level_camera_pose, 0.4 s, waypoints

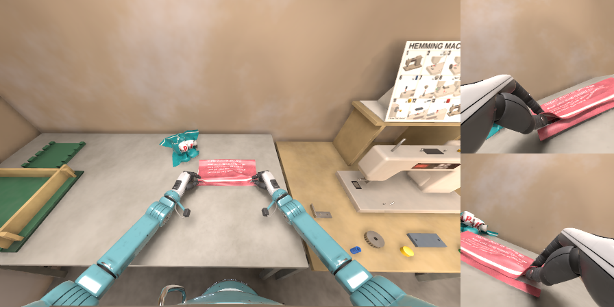R 113 597 415, -49 67 55, -1 -64 77, 0, tips 16 40 125, 17 51 125, 7 45 63. L -149 597 413, 47 67 57, 1 64 -77, 0, tips 15 -41 124, 17 -53 125, 6 -44 66. Base. Head 0 46. Camera 610, 0 72 70, 100 0 0
R528649354451567555499436577000t500500500i500500500m500500500 L463649353547567557501564423000t500500500i500500500m500500500 B500500500 E500500

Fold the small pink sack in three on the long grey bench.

R528650353451567556499435576000t501516494i502487495m500500501 L463649353548567557501564423000t501495499i501505498 E501500
